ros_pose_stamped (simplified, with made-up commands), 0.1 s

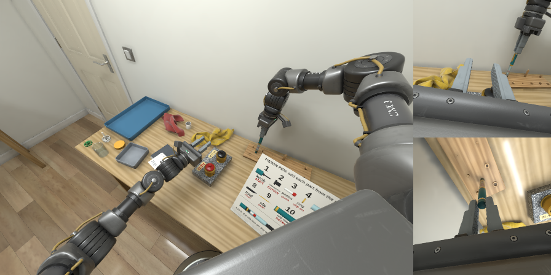R 540 -481 170, -1 0 -100, -44 90 0, 14. L 572 -183 194, 43 -90 0, -90 -43 -1, 32. Base. Head -20 48. Camera 125 -27 750, 63 -23 -74, -34 -94 0
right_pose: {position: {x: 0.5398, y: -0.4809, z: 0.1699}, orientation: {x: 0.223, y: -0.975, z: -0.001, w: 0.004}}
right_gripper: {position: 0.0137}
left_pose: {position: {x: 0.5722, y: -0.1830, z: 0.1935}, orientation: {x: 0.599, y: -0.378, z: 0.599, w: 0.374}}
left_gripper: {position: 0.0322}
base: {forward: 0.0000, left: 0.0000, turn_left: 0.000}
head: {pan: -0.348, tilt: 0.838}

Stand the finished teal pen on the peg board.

right_pose: {position: {x: 0.5389, y: -0.4809, z: 0.1676}, orientation: {x: 0.223, y: -0.975, z: -0.001, w: 0.003}}
right_gripper: {position: 0.0000}
left_pose: {position: {x: 0.5721, y: -0.1828, z: 0.1936}, orientation: {x: 0.599, y: -0.378, z: 0.599, w: 0.374}}
base: {forward: 0.0001, left: 0.0000, turn_left: 0.000}
